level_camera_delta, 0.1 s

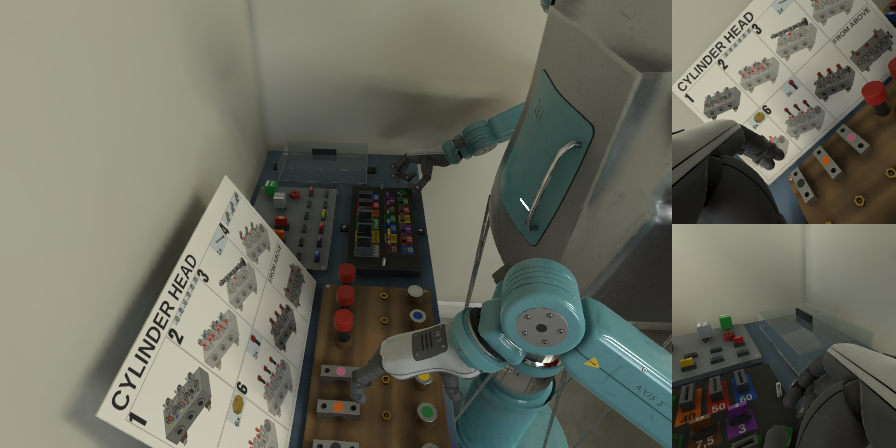R 169 614 878, -51 71 -49, -70 -1 72, 12, tips 18 28 106, 18 66 107, 6 43 74. L 90 500 266, 3 100 0, 100 -3 -8, 96, tips 15 12 123, 21 -106 124, 4 -106 125. Base. Camera 647, 0 64 77, 100 0 0

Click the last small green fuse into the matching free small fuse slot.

R499506500500500500501t500500500i500499500m500500500 L500500500
